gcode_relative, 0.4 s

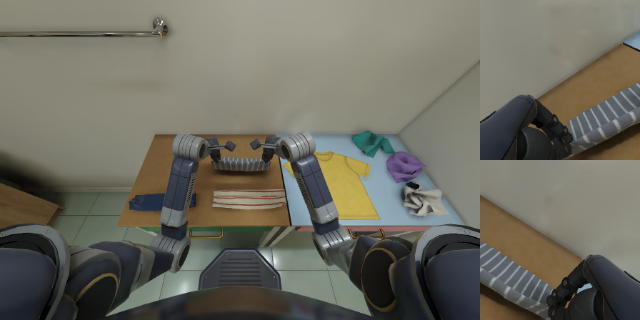R 489 -105 926, 0 14 -99, 100 0 0, 0, tips 15 36 125, 24 45 124, 7 48 125, -10 43 56, -22 42 51. L 488 96 921, 0 -10 -99, -100 0 0, 0, tips 16 -39 125, 24 -50 126, 6 -50 127, -10 -43 56, -22 -42 51. Base. Head 0 54. Camera 106 0 1448, 58 0 -82, 0 -100 0

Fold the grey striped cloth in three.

T1 G91 G1 X-13.2 Y-0.3 Z-1.2 A0.0 B0.0 C0.0 S0.5
T2 G91 G1 X-15.3 Y0.8 Z-0.8
